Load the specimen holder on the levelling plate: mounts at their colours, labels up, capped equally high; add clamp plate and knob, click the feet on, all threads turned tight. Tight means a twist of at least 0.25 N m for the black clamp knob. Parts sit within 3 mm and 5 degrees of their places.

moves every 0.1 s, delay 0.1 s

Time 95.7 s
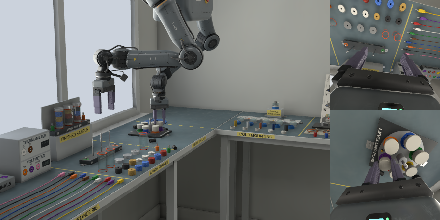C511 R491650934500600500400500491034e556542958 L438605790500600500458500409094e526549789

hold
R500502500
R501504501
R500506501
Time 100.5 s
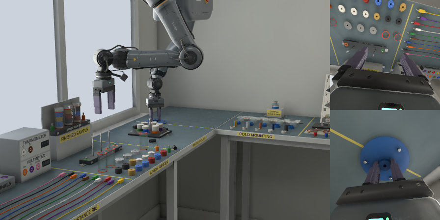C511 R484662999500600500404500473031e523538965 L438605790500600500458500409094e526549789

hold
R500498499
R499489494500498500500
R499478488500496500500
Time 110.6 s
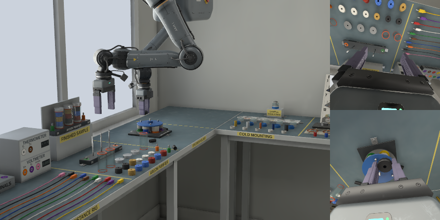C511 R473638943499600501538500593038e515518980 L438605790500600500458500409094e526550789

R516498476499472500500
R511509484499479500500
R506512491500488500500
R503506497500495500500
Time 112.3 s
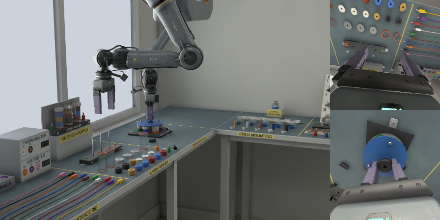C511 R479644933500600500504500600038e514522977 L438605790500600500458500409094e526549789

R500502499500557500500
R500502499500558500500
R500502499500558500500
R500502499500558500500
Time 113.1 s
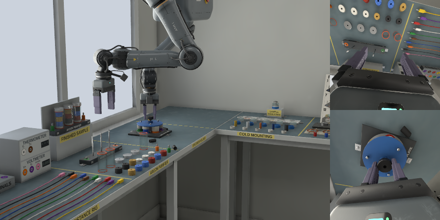C511 R479644933500600500600500491038e526530974 L438605790500600500458500409094e526550789

R501502499500557500500
R501502499500557500500
R501502499500558500500e513510491
R501502499500558500500
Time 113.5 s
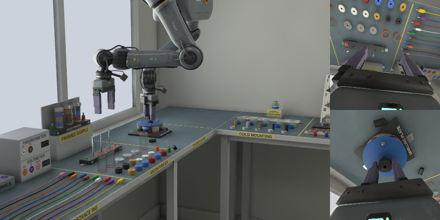C511 R479644933500600500558500418038e533535970 L437605790500600500458500409094e526550789

R501502499500557500500
R501502499500558500500
R501502499500558500500
R501502499500558500500e514511486
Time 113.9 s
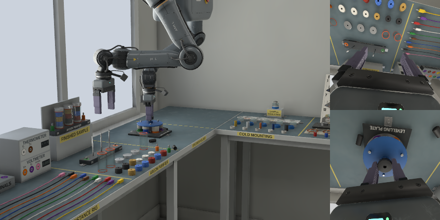C511 R479644933500600500474500403038e539539966 L437605790500600500458500409094e526550789

R501502499500558500500
R501502499500557500500
R501502498500558500500
R501502498500558500500e516512476
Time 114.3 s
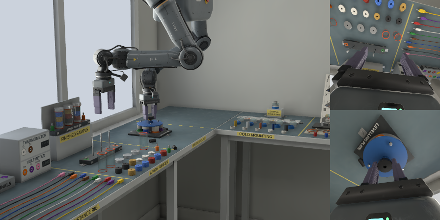C511 R479644933500600499410500457038e546545959 L438605790500600500458500409094e526550789

R500502498500556500500e518516466
R499501497500555501500e524523443
R498502497500556501500e525524423
R499502498500558501500e519518416
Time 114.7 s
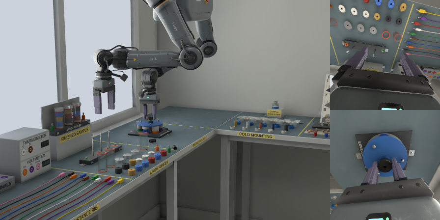C511 R479644934500600500408500540038e555552942 L438605790500600500458500409094e526550789

R499502498499558501500e510510422
R500502498499558501500e501505433
R500502498499558501500e492501442
R500502498500555500500e483500449
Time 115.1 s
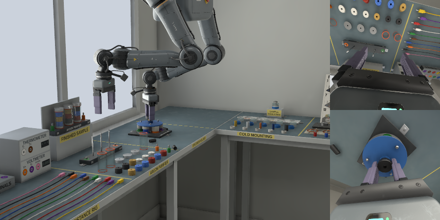C511 R479644934500600500472500596038e560557909 L438605790500600500458500409094e526549789

R501502498500535500500
R501502498500514500500
hold
hold
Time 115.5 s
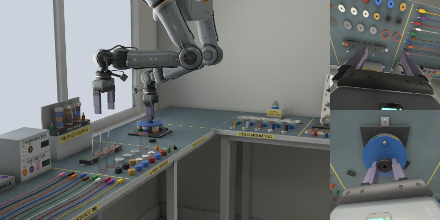C511 R479644933500600501525500597038e555557895 L437605790500600500458500409094e526549789

R501502498500500500510
hold
hold
hold
R499500501500497500500
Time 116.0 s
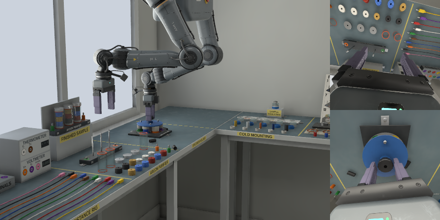C511 R479644933500600500525500597048e555557895 L438605790500600500458500409094e526549789

R499499502500478500500e500500501
R500499501500456500500
R500500500500445500500
R500500501500443500500e509500523
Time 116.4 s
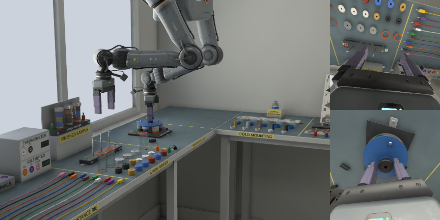C511 R479644933500600500491500600048e556557897 L437604790500600500458500409094e526549789

R499500501499444500500
R499500500499444500500e504500524
R499500500499444500500
R500500501499444500500
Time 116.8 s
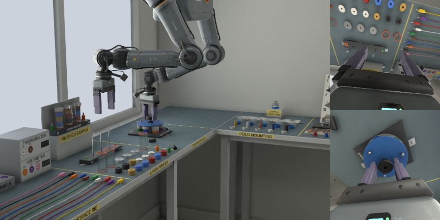C511 R479644933500600500412500548048e559557911 L438605790500600500458500409094e526549789

R500500500499444500500e499499531
R500500499500443500500
R499499500500443500500
R499500500499444500500
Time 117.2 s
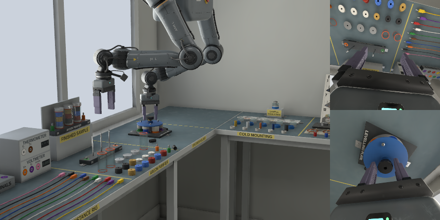C511 R479644933500600500404500473048e559557922 L438605790500600500458500409094e526550789

R499500500499444500500
R500500500500444500500e488489541
R500500500500444500500
R500500500499444499500
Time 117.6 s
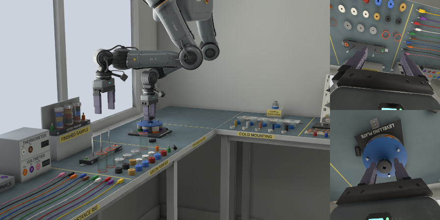C511 R479644933500600500459500409048e555553939 L438605790500600500458500409094e526549789

R500500499499444499500
R500500500500444500500
R501500500500444500500
R501499500500444500500
